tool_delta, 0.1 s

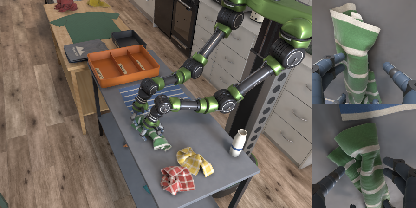R -18 1045 1048, 17 99 -2, 90 -14 41, 72, tips 0 -45 146, 12 44 147, -12 44 147. L 36 1042 937, 9 99 14, -88 15 -45, 72, tips 0 45 146, 12 -44 146, -12 -44 146. Base. Camera 1083, 4 65 76, 100 -5 0

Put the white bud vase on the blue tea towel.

R498504475500500500501t500499500i500500500m500500500 L498496475500500500501t500500500i500500500m500500500 B500500500
